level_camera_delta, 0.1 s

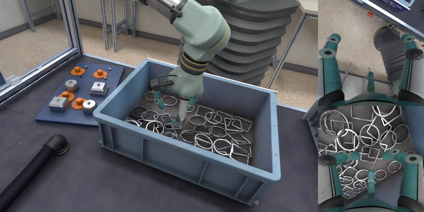R 66 383 417, -17 98 2, -2 -3 100, 56, tips 0 -36 137, 31 18 138, -31 18 137. L 704 65 608, 0 100 0, -83 0 -56, 142, tips 0 82 147, 71 -41 147, -71 -41 147. Base. Camera 443, 5 65 76, 100 -7 0

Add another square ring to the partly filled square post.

R496522500500500500501t500500500i500500500m500500500 L500500500
